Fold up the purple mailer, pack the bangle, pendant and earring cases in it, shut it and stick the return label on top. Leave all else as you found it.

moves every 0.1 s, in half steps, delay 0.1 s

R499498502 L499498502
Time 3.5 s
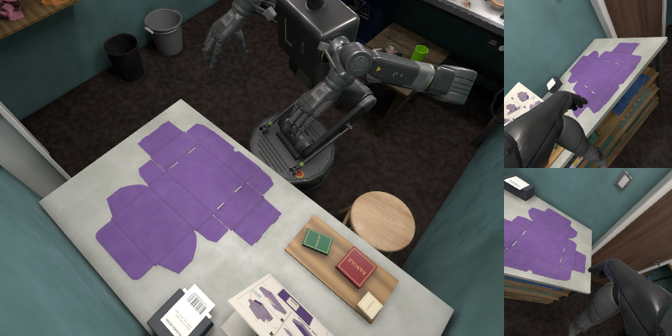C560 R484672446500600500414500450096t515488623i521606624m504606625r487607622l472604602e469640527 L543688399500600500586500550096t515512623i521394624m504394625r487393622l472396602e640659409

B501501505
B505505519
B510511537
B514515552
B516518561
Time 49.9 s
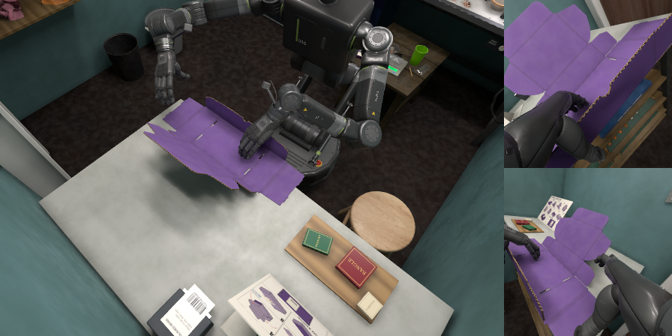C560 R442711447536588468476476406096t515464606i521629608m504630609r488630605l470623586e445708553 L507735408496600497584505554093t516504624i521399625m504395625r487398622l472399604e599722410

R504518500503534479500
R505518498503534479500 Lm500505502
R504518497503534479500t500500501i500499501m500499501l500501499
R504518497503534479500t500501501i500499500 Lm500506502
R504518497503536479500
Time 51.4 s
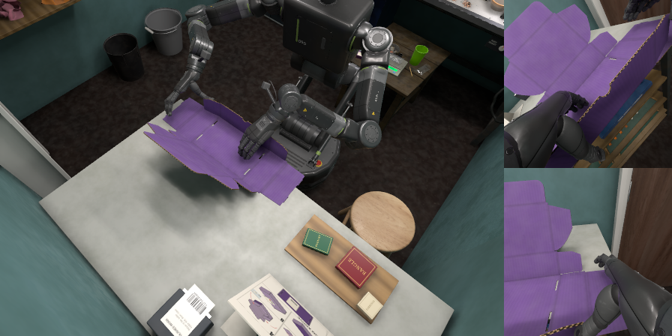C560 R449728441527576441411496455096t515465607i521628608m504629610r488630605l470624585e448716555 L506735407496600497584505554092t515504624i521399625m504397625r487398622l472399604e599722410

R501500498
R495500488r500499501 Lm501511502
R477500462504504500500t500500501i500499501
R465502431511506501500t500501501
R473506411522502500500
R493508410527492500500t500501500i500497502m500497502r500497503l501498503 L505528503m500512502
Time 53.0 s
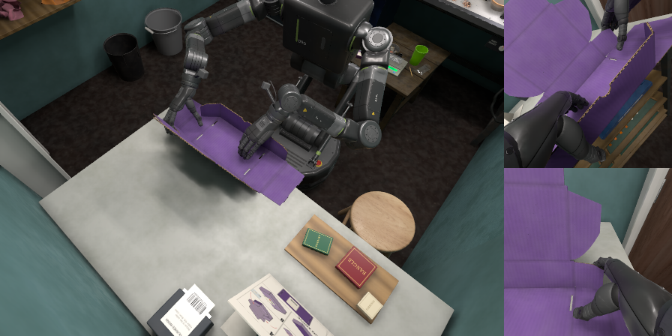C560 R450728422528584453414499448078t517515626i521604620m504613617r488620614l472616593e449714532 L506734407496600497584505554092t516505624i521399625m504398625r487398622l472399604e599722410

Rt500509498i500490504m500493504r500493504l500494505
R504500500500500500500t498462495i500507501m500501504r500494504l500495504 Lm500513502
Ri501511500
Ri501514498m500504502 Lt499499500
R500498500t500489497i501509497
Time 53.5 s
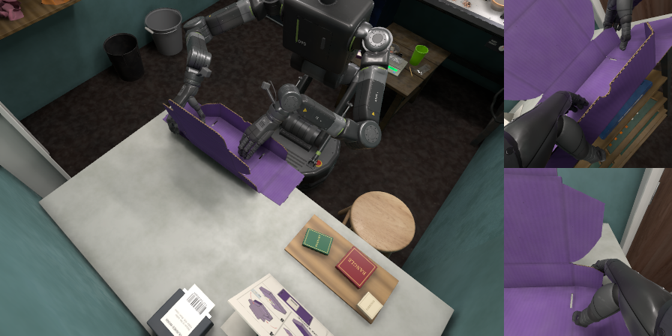C560 R450727423527584452414499449096t515495624i521606623m504609622r488612619l472608599e449714533 L506734407496600497584505554092t516505624i521399625m504398625r487398622l472399604e599722410

hold
R502498501i500502499
Ri500499500m500498500r500498501 Lm500514502
R505496503499502502500t500503502i500493503r500495502l500496503
R508494506498504504500t500508502i499487505m500497500r500492502l500494504
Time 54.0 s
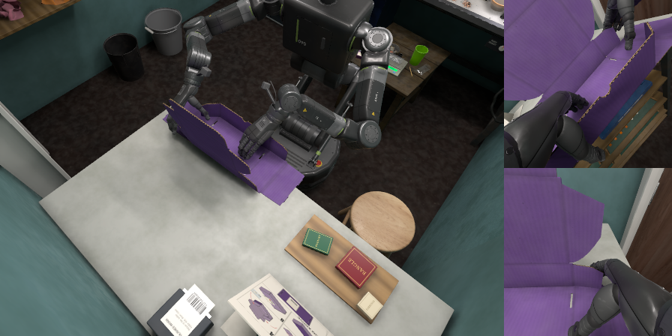C560 R450727423527584452414499449096t515484621i522614621m504610623r488610620l472608600e449714533 L506734407496600497584505553091t515504624i521399625m504398625r487398622l472399604e599722410

R509492509496506503500t500520504i499483506m500494501
R511492510496504503500t501534503i499478506m500490502
R512492508496502503500t501530502i500482504 Lm501514502
R514494507495500502500t500493499i501503499m500498501
R515496505494498499500t499483499i501514497m500495500r499496500l501496502
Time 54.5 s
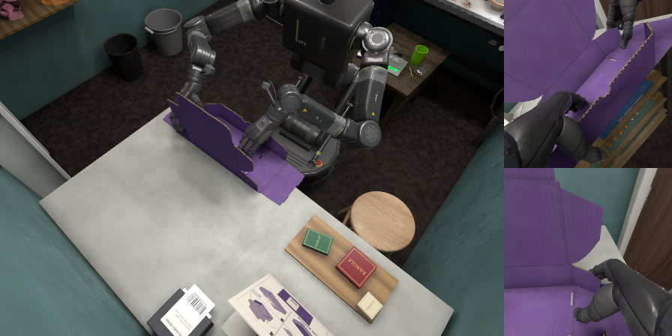C560 R452726425523583449412495452061t516518626i520588629m504600625r488603622l472602604e449715535 L506734407496600497584505553091t515504624i521399625m504398625r487398622l472399604e599722410

R515496505493496496500t499491499i500513497m500499500r499494500l501495503
R516498504494494495500t500514499i499500500m500496500r500495500
R517500502492490494500t501533496i500487502m500493500l500498501
R519502498490486493500t502530496i500486503m500492500 Lt500500501
R522502495488480492500t502529493i500484502m500491500
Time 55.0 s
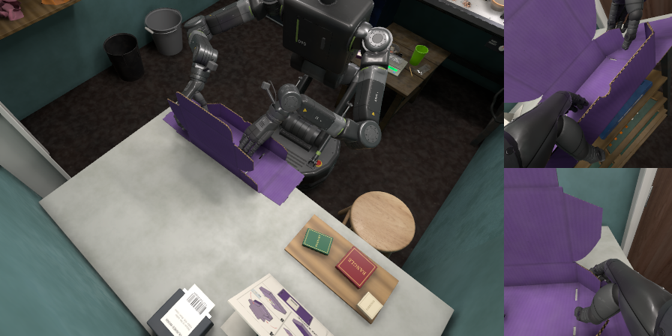C560 R456725426529578445415495448052t516525624i520591628m504593625r488597622l473596607e449717539 L506734407496600497584505554091t515504624i521399625m504398625r487398622l472399604e599722410

R525502490489474495500t501513496i500493500m500495500r500499500
R524500483492470498500t499492502i500495499m500496500r500493500l500497501 Lt501498500m500515502
R522498478496470500500t498468505i502504498m500502500r500494500l500495502
R526498475497470501500t497465504i502502498m500503500r500495500l500498501 Lt501499500
R520496477500476500500t498477501i502500497m500501500r500496500l500496502
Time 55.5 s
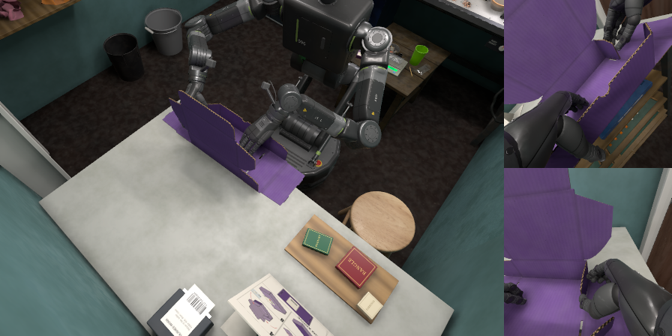C560 R461725423543574448427494432052t516521624i520588627m504587625r488591622l472593608e449718539 L506734407496600497584505554091t516504624i521399625m503398625r487398622l472399604e599722410

R513498482501484498500t499490500i502499498l500498501
R512500486504492497500t500494500i502504499m500503500r500503500l500501499
R512504486506496496500t500493500i502508500m500504500l500504499
R513502487506498496500t500496500m500505500r500505500 Lt500499500m501515501
R511502487506498496500t500496500i501507500r500503500l500504498
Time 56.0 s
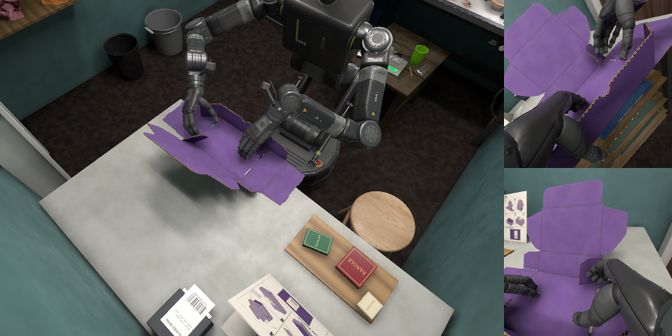C560 R465726419549574454435497424076t515501625i522593625m504591625r488592622l472593608e450717534 L506734407496600497584505554092t516505624i521399625m504398625r487398622l472399604e599722410

R512502488504498496500t500496500i500507500m500506500r500506500l500505498
R511506487506500496500t500493500i499507500m500504500r500506500l500505498 Lt499500500
R512506490506500496500t500495500i499506499m500506500r500506500l500504498
R512506490506500496500t500495499i499506499r500505500l500503499 Lm501515502
R512508490504500496500t500496499i500507498m500507500r500506500l500504498
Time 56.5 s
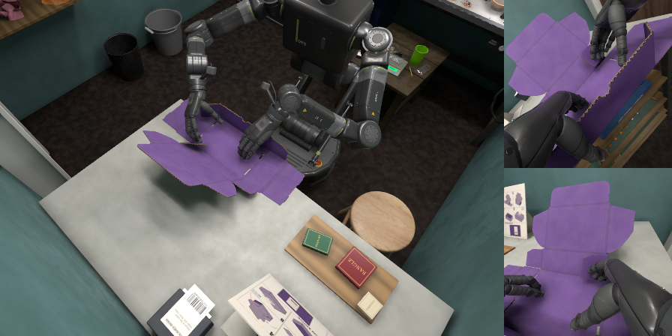C560 R467727417552574458435503424093t515493624i521603625m504599625r488600622l473599605e451717530 L506735407496600497584505554092t516505624i521399625m504398625r487398622l472399604e599722410

R512508490504502496500t500491497i500511496m500511498r500510497l500506496e501496489
R510506494t500486493i500514492m500515494r500509496l500509494
Rt500487493i500512493m500514493r500513493l500512491 Lt500499500
Ri500507495r500513493
Ri500504496m500505497r500514493
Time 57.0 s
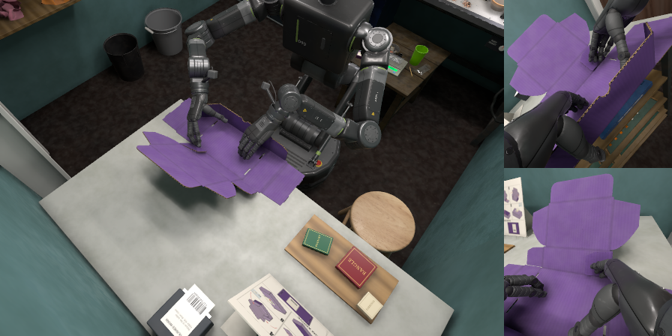C560 R469728416554574460435506425096t515478618i521618619m504616620r488610618l473609599e451716528 L506734407496600497584505554091t515504624i521399625m504398625r487398622l472399604e599722410

R499500497i500503497r500515492l499505496
Ri500503497r499513493
Ri500503497r499510494
Ri500503497r498505497 Lm501515502
Ri500504496r498502499
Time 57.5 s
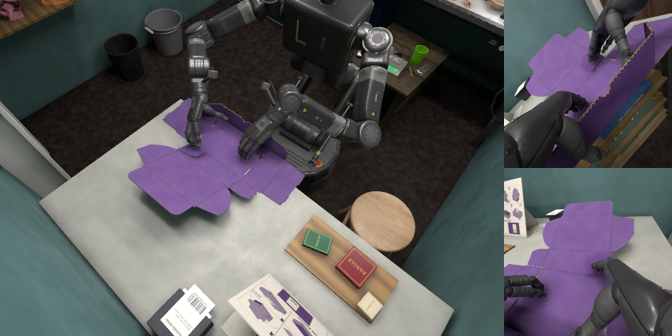C560 R469728415553574459435506425096t515476616i521617619m504619618r489625610l472615594e451716528 L506734407496600497584505554091t516504624i521399625m504398625r487398622l472399604e599722410

Rt500502501i500497500m500496502r499497502l500497503
R500498500t503504502i500497500m500496503r499490507
R500496500t500503501i501494502r499495504
R502494501t500503501m500496503r499491506l500496503
R502494501t499505503i501496501m500495503r499492505l500496503 Lm502516503
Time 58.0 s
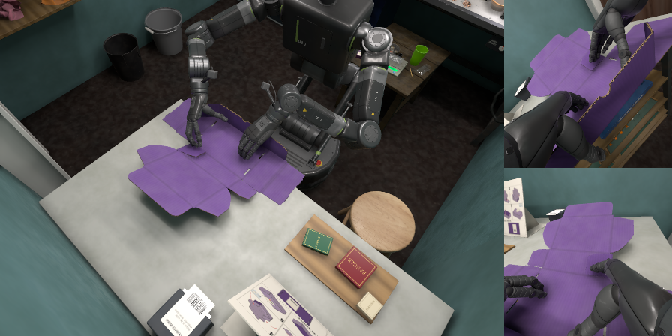C560 R469728415553574459435506425096t516479618i521608623m504615620r488620614l472612597e451716528 L506734407496600497584505554091t516504624i521399625m504398625r487398622l472399604e599722410

R499494502t500508505m500494503r500488507l500496503
R499494502t500508505i500497501m500495503r500492504l500496503
R500494500t500504502m500495502r500494503l500494504
R500492500t500505502i500498500m500492501r500495501l500494504 Lm501515502
R500490500m500495500r500495501
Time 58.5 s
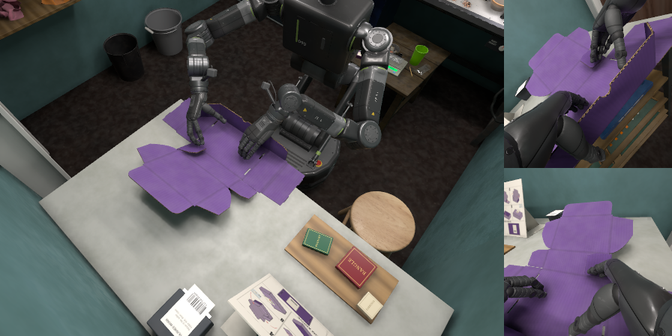C560 R469727416553574460435506425096t515488623i521600626m504607625r488608621l472604602e451716528 L506734407496600496584506554091t516504624i521399625m504398626r487398622l472399604e599722410

R499486502i500500499m500495500r500496500l500497502 Lm501515501
R496472503t500502501m500497501r500495500
R492456512t500504501i500507498m500499500r500498500l500499500
R481436529t500509502i500505499m500499500
R473432549498502499500t500516503i500499500m500497500r500497500l500499500
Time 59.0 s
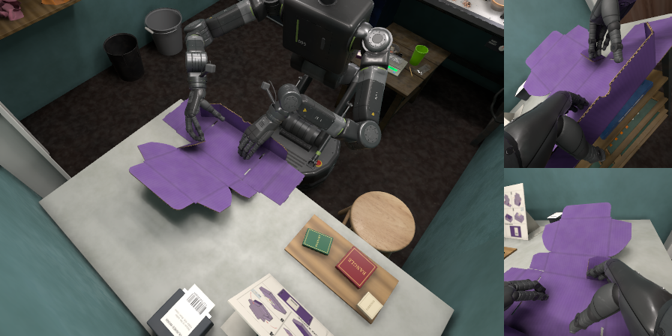C560 R467720417554574460435506425091t515493625i521597627m504600625r488601621l472598605e449712529 L506734407496600496584506554091t516504624i521399625m504399625r487398622l472399604e599722410

R470446570492508498500t501530502i500489502m500492501
R474470583488514496500t500493498i500504499m500499500r500499500l500498501
R478488585485518495500t500489497i500503498m500497500r499495500
R482496581483520494500t499489497i500500498m500496500r499494500l499497501
R485502580481520493500t500498499i500492499m500495500r500494500e504500614
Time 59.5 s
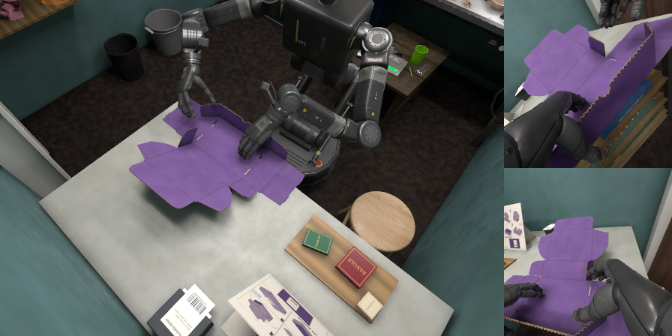C560 R460711435551569448427502431081t515500625i521597626m504595625r487596621l473594607e446712551 L506734407496600496584505554091t516504624i521399625m504398625r487398622l472399604e599722410

R488500579483520494500t500505500i500491500m500495500r500494500l500497501 Lm500514501
R488500579483520494500t500504500i500497500m500495500r500494500l500496501
R490502575482518496500t500507500i500497500m500495500r500494500l500493501
R490506569482518496500t500509500i500497500m500495500r500494500
R492510561483520494500t500510500i500494500m500495500r500494500l500495500
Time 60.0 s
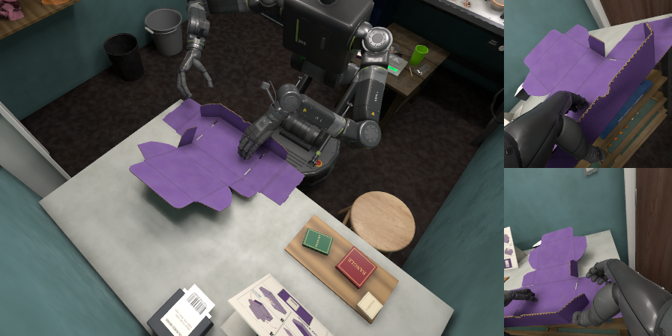C560 R456711453543557430417496445066t515506625i521588626m504587626r487587621l472586609e450707578 L506735407496600497584505554091t515504624i521399625m504398625r487398622l472399604e599722410

R498518548483520494500t500508500i500491500m500495500r500495500l500495500 Lm501515502
R506528534485520495500i500490500m500492500r500495500l500495500
R513540513485520495500i500496500m500495500r500495500l500495500
R517550497485520495500t500506500i500494500m500492500r500492500l500495500 L507530504m502515502
R519554489485520495500t500504500i500494500r500495500l500495500e517576488
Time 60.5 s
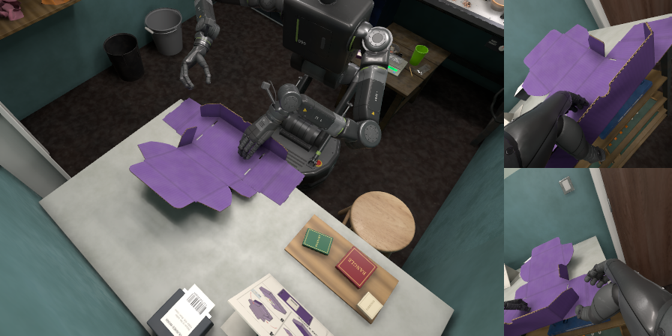C560 R457717462532545417408493461047t515515625i521577626m504578626r487578621l472578609e454708588 L506734407496600497584505554091t515504624i521399625m504398625r487398622l472399604e599722410

R516548490487518494500t500504500i500494500m500494500r500495500l500495500 Lm502516502
R510528494493512496500t500505500i500496500m500496500r500496500
R504510496t500506499i500495499m500498499
R501500498t501514497i500492498m500496499
Rt500501500i500501500m500499500
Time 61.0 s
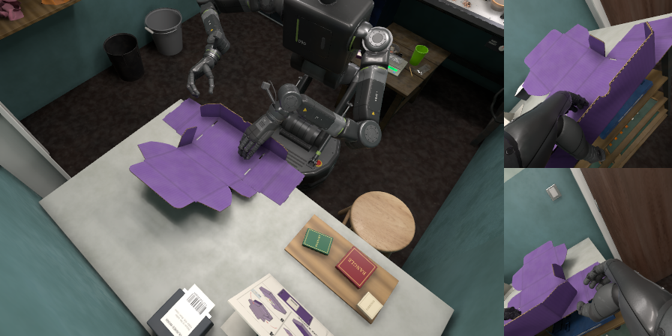C560 R459725460525537411405494471030t515524624i521568625m504570625r487571621l472572609e457718587 L506735407496600496584505554091t516504624i521399625m504398625r487398622l472399604e599722410

R501500498i500503501
R498500477508498502500t499495501r500499500
R497500447518496504500 Lm501517502
R495500424525492508500
R498500419527490509500
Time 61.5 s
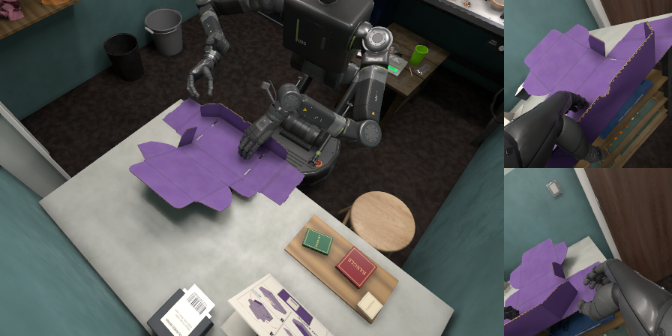C560 R458725455525544414405494469030t515524624i521569626m504569625r487570621l472572609e454722576 L506735407496600496584505554091t515504624i521399625m504397625r487398622l472399604e599722410

R498498419527486509500
R501496420527480509500t500499500m500501500r500501500
R505496427526474511500i500501500l500501500
R510496436523472512500
R519496444519468512500t500497500i500503500m500503500r500503500l500503500 L507530504m501517502
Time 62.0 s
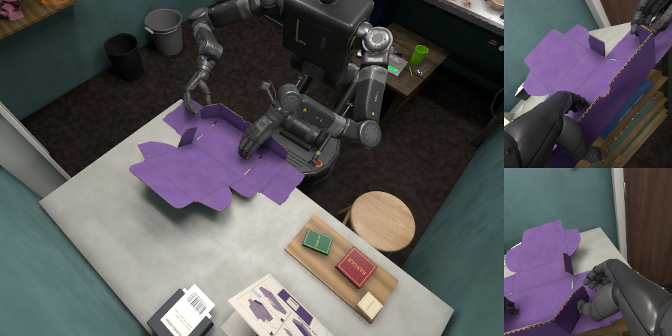C560 R459726436533564431412495453031t515523624i521570626m504570625r487571621l472573609e449720554 L506735407496600496584506554091t515504624i521399625m504398625r487398622l472399604e599722410

R528496447517466511500t501499500i500501499m500501500r500501500l500501500e490474439
R537496452513464509500t501494500i500505499m500505500r500505500l500505500
R546494456510464507500t501497500i500501500m500501500r500501500l500501500
R555496465504464504500t501491500i500506500m500506500r500506500l500506500
R561498472501466503500t502491500i500505500m500505500r500505500l500505500
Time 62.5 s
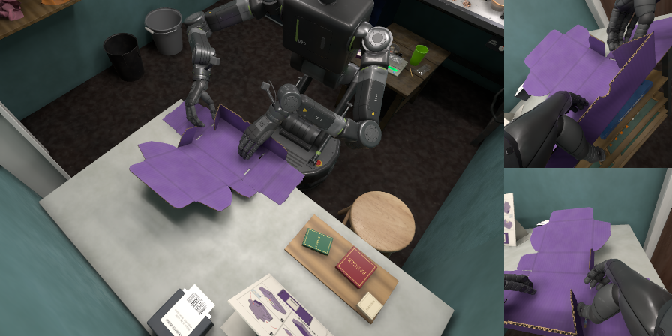C560 R466726426545574449428496431039t514519624i521574625m504574625r487575621l472577609e448716542 L506734407496600496584506554091t515504624i521399625m504398625r487398622l472399604e599722410

R549498482500474500500t502491500
Rt502494500m500502500
hold
hold
hold
R493458510t501498501
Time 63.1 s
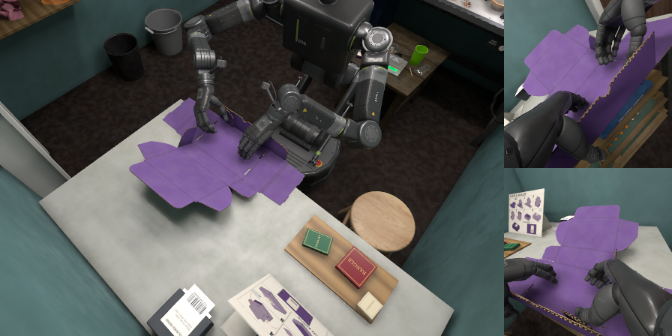C560 R475725423552574458442496419052t515512624i521579625m504579625r487579621l472581609e449716536 L506734407496600496584506554091t516505624i521399625m504398625r487398622l472399604e599722410

R483418525t501499501
R467408553496504498500
R459436578495510497500t500501500i500501500r500501500e481466580 Lm501516502
R455468591490520493500t499502500
R459488591484526488500t499503499
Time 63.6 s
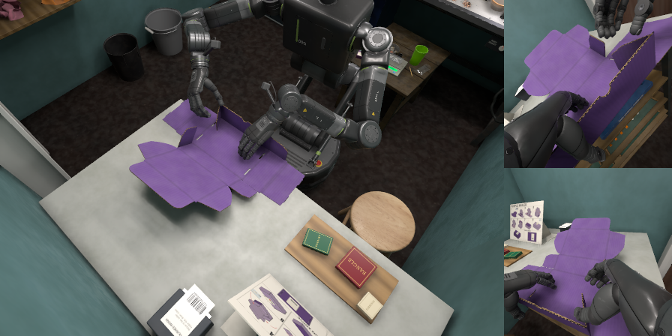C560 R468710434551572454438494422053t516511625i521579625m504579625r487580621l472581609e445709550 L506734407496600496584506554091t516505624i521399625m504398625r487398622l472399604e599722410

R462502586481530484500 L507528504
R465506583481532484500
R467508580483534485500
R470510574482532487500t500502500i500498500m500498500r500498500l501499500
R478520563482532487500t500505500
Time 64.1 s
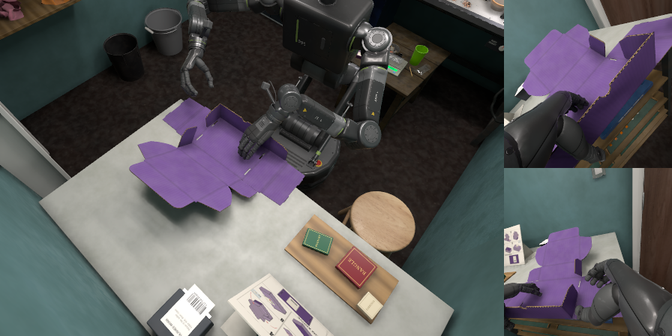C560 R458711454543557431418493443050t515514624i521580625m504579625r487580621l472581609e450705580 L506734407496600496584505554091t516505624i521399625m504398625r487398622l472399604e599722410

R490532547481530488500t500502500m500498500l500498500
R505544522483526489500i500498500r500496500l500495500
R515550501484522492500t501511498i500494499m500496499r500494500l500494500
R519554489485522495500t500501500i500498500m500498500r500499500l500499500e511564487
R519550489487520496500t500503500i500496500m500495500r500495500l500496500e514572485
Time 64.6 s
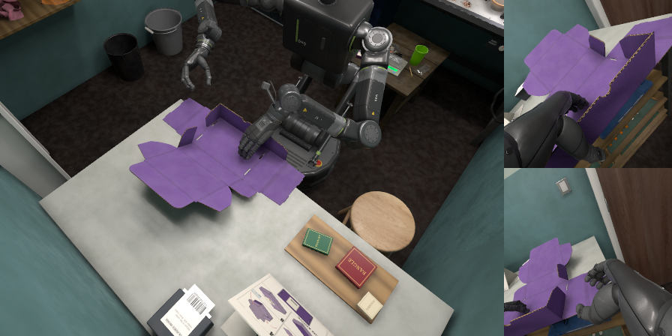C560 R457719461530543415407493464038t516522623i521574625m504575625r487574621l473576609e454708588 L506734407496600497584505554091t516505624i521399625m504398625r487398622l472399604e599722410

R512532493490514497500t499501501i500497501m500496500e512550490
Rm500496500e506526496 L507530504m500516502
Rt500508499i500496499
Rt502523494i500488497m500493498
Rt500503500i500498500m500499500
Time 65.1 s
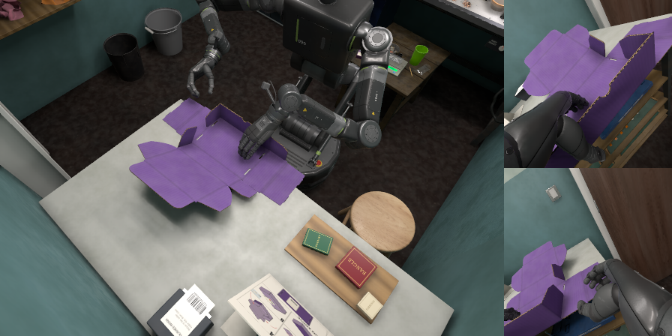C560 R459725460524537410404493472031t515524624i521571625m504570625r487570621l472573609e456715586 L506734407496600496584506554091t516505624i521399625m504398625r487398622l472399604e599722410

Rt499493502i500503502 Lt501499500
Rt499487503i500506502m500503501
R500500496 Lm501516501
hold
R500500496
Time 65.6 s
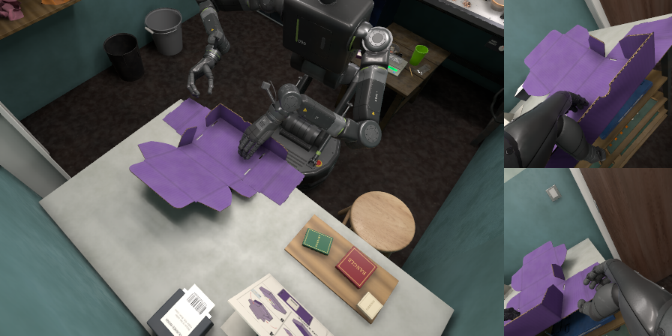C560 R459725460524537410404493472030t515525624i521570626m504569625r487570621l472573609e456715586 L506734407496600496584506554091t516504624i521399625m504398625r487398622l472399604e599722410

hold
hold
hold
hold
Lt499500500
hold
Lm501516502
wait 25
R511526496494508495500t500503500i500496499m500497500r500497500l500496500
R521552495485518490500t501508499i500495499m500498500r500493500l500493500
R528568494481524488500t500502500i500497500r500499500l500498500 Lm501517502
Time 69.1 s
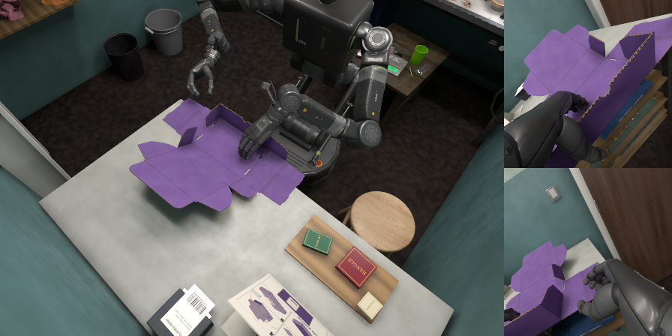C560 R459728460522535409403494475027t515526624i521568625m504568625r487569621l472570609e459723585 L506734407496600496584505554091t516504624i521399625m504398625r487398622l472399604e599722410

R524566492481526488500t500504500i500496500m500495500r500496500l500496500
R515566483480522490500i500496500r500495500l500495500
R504564473483520494500t500503500i500495500m500495500r500495500e590606471
R483542458490512497500t500503500i500496500m500495500r500495500l500496500e559574458
R467514450496506500500t500504500i500497500e516538450
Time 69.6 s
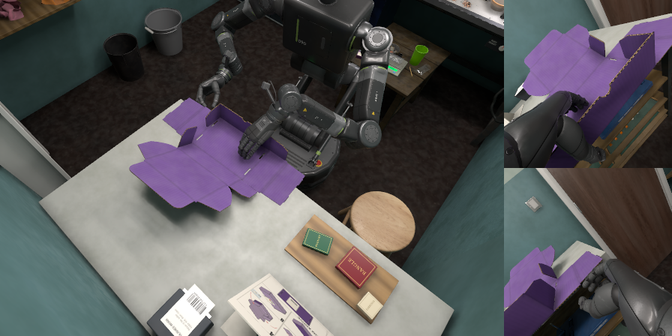C560 R462743456506519402400500493015t515531624i521561625m504562625r487562621l472563609e477749579 L506734407496600496584505554091t516504624i521399625m504398625r487398622l472399604e599722410

R469470460499500506500t500502500m500499500e476498459
R486438479504498511500t500506498i500497499m500499499e457476474
R495422491513496515500t500503499i500498499m500502500r500501500l500501500e443456481
R497428487521494517500t500498500i500502500m500506502r500503500l500503500e435446474
R497440483528492516500t500492501i500508501m500511502r500507500l500506500
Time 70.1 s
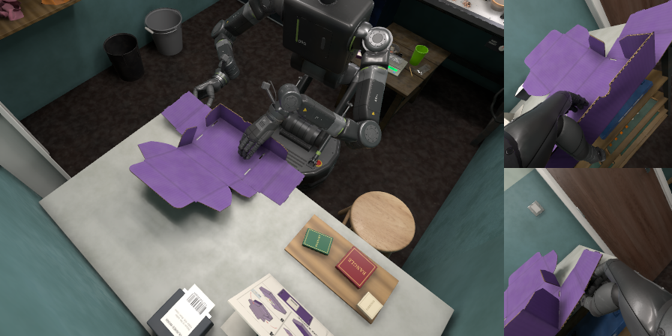C560 R457734449505523403400493493005t515536623i521557624m504557624r487560621l472562609e467743571 L506734407496600496584506554091t516504624i521399625m504398625r487398622l472399604e599722410

R500454482531490513500t501494501i500506501m500505501r500505500l500504500
R499464479531488509500t502490501i500509501m500508501r500508500l500507500 Lm501517501
R499472475530488506500t503495500i500503500m500502500r500502500l500503500
R498478472530486503500t503491500i500507500m500507500r500507500l500507500
R497482470528486503500t504497500i500501500m500501500r500501500l501501500
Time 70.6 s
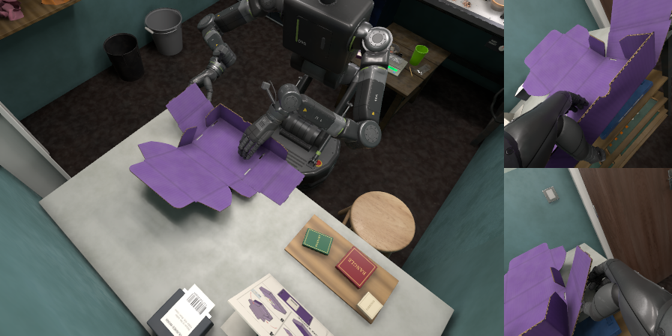C560 R457725445510546412403487482028t513524624i521567626m504567625r487568621l472570609e456731562 L506734407496600496584506554091t516505624i521399625m504398625r487398622l472399604e599722410

R495484469526486502500t503492500i500506500m500506500r500506500l501506500
R494488468521486502500t503495500i500503500m500503500r500503500l500503500
R490492466516486499500t503490500i500508500m500508500r500508500l500508500
R489496463512486499500t503495500i500503500m500503500r500503500l500503500
R488496461510486498500t504491500i500507500m500507500r500507500l500507500
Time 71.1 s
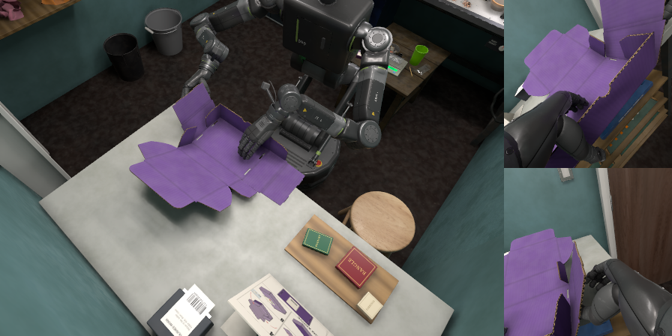C560 R455723438520561424406491468046t514514624i521575626m504576625r487576621l472578610e451725553 L506734407496600496584506554091t516505624i521399625m504399625r487398622l472399604e599722410

R486496462510486498500t504495500i500503500m500503500r500503500l500503500
R485498463508488497500t504491500i500508500m500508500r500508500l500507500e490480471
R484500465506490496500t504496500i500503500m500503500r500503500l500503499
R483502467504492497500t504492500i500507500m500507500r500507500l500507499 Lm501515502
R484502470502494496500t503496500i500504500m500504500r500504500l500504500 Lt500499500
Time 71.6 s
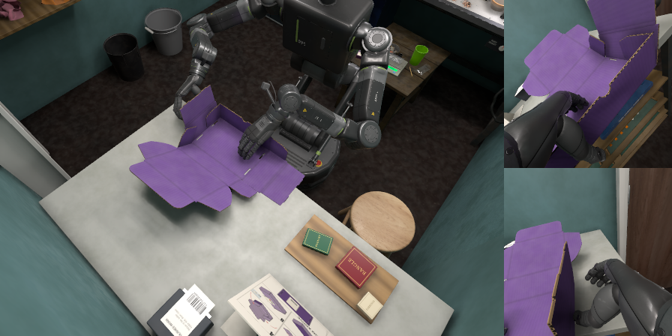C560 R451723429529566431410495457063t515504624i521583626m504583625r487583622l472585609e449721546 L506734407496600496584506554091t516505624i521399625m504399625r487398622l472399604e599722410

R483502471500496496500t503491500i500509500m500509500r500509500l501505499
R480502472500496496500t503496500i500504500m500504500r500504500l500502499
R480504472500496496500t503492500i500508500m500508500r500508500l500507497
R481504471500498496500t503496500i500504500m500505500r500505500
R481502471500498496500t503492499i500509500m500509500r500509500l499510496
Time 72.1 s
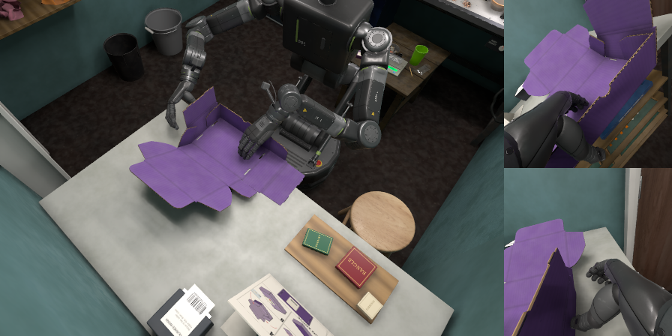C560 R447724423535565433412499453085t516493624i521594626m504593626r487594622l473591608e450720541 L506734407496600496584506554090t516504624i521399625m504399625r487398622l472399604e599722410

R481504471499498497500t503497500i500505500m500505500r500505500l499507497
R482504473499498497500t503495499i500508499m500508500r500508500l499507496
R482504473498498495500t503500500i500503499m500504500r500504500l500504498
R480502472498498495500t502497498i500507497m500508498r500508499l500507496 Lm501515502
R480504472500498496500t502499499i500504499m500505499r500504499l500505497
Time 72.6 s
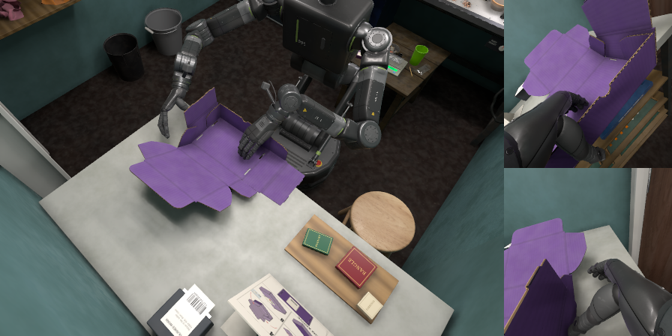C560 R442725416540563433413502450096t516485622i521603625m504603626r487604622l472602604e451720535 L506734407496600496584506554090t516504624i521399625m504399625r487398622l472399604e599722410

R480504472500498496500t502494496i500509496m500509496r500508496l500505496
R480502472500498496500t504498498i500504498m500504498r500504498 Lm501514502
R481502471499498497500t503494495i500508495m500508495r500509495l500506496
R484502474499498497500t502493494i500509493m500509494r501509494l500510492
R491502482499498497500
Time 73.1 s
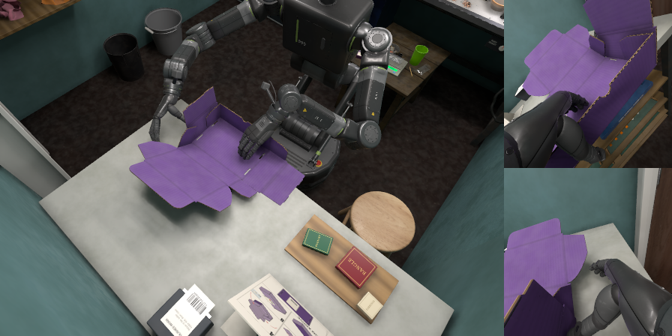C560 R437727410544561435415505447096t517477617i521613620m504614621r487615617l473608600e452719528 L506734407496600496584506554090t516504624i521399625m504399625r487398622l472399604e599722410

Rt501496497i500504497r500504497
Rt501495497l499504497
Rt502495497i500501500
Rt504496498l499504497
Rt506496498l499503497
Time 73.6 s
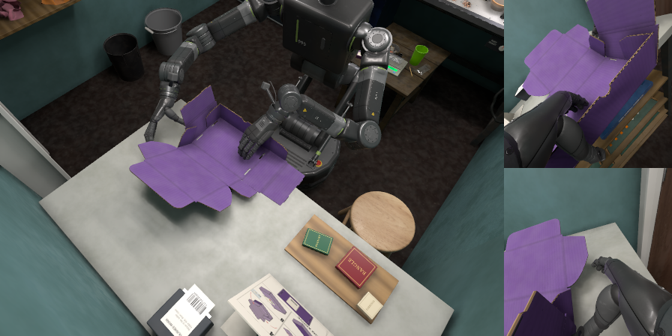C560 R436727408545561435416505446096t512474615i521620615m503620617r487621613l472615594e452718527 L506734407496600496584506554090t516504624i521399625m504399625r487398622l472399604e599722410

Rt506497498
Rt505498499
Lm501513502
Rt503498499
Rt502497498
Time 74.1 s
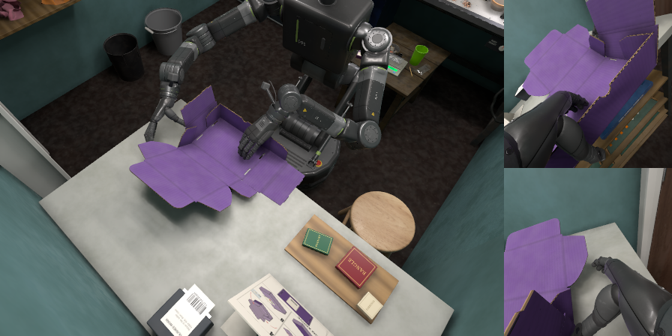C560 R436727408545561435416505447096t516470612i521620615m503620617r487621613l472615594e452719527 L506734407496600496584506554090t516504624i521399625m504399625r487398622l472399604e599722410

Lt501500500
Rt501497498
Rt501497498
Rt500497498
Rt500497498 Lm500513502
Lt499500500
R501498498500498500500t500499500i500498502m501498502r500499501l499501499
R504500491499486497500t500505503m501498501
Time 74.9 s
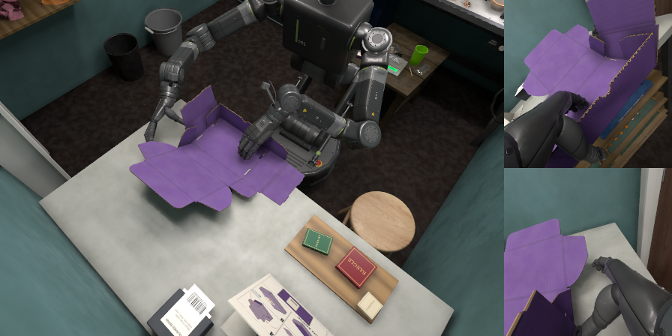C560 R436727408545561435416505447096t515467610i521620615m503620617r487621613l472615594e452718527 L506734407496600496584506554090t517504624i521399625m504399625r487398622l472399604e599722410

R509498482496472496500i500496502m500497502r500497502l500499501
R513498478492464494500t501505503r500497502 Lm501513502
R515494483489462495500t501506504i500496503m500496503r500495503l500498502
R521488497483468503500t501510507i500497503m500496503r500496503l500497502e507504490
R529480514475476510500t501510506i500495503m500495503r500495503l500495504
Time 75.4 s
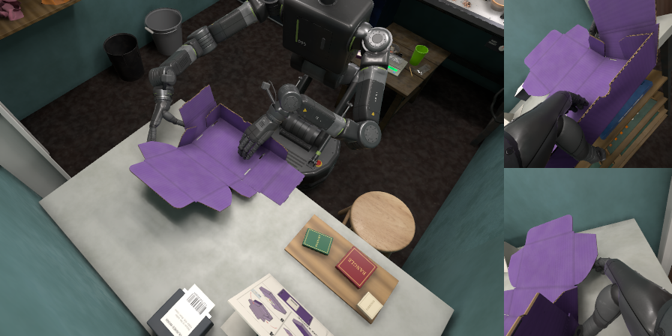C560 R439726405563555445432505427096t514473615i521615619m504616620r487616616l472612597e454718520 L506734407496600496584506554090t516504624i521399625m504398625r487398622l472399604e599722410

R534474530471482514500t501510505i500494503m500495503r500495503l500496503
R538472537468486515500t502507503i500492503m500497501r500492504l500494504 Lm501512502
R538474537471488514500t502519504i500485505m500493501
R538478537475488510500t503536504i500475506m500486502r500493502l500495503
R539482535482488505500t503539501i500475505m500486502
